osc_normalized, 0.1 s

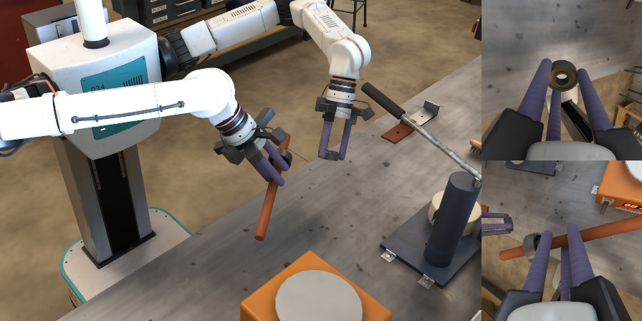R 671 67 199, 37 42 -83, 85 -51 12, 31. L 628 295 112, 23 -44 -87, 11 -88 47, 49. Camera 1206 -501 865, -59 51 -63, 66 75 -1

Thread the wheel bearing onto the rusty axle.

[0.000, 0.000, 0.000, 0.000, 0.000, 0.000, 1.00, -0.034, -0.046, 0.061, -0.100, -0.046, 0.023, 0.33]
